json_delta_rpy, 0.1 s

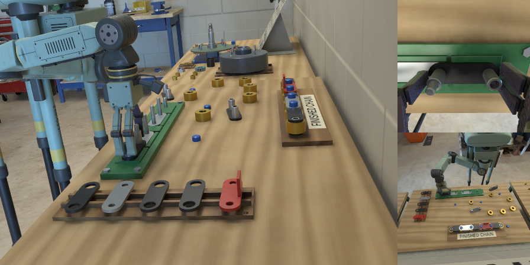R 487 -404 41, 0 -1 -100, 10 -100 1, 102. Base. Camera 888 -1264 380, -26 91 -33, 97 24 -9

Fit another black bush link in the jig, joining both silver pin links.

{"arm": {"grip": 0.91}}
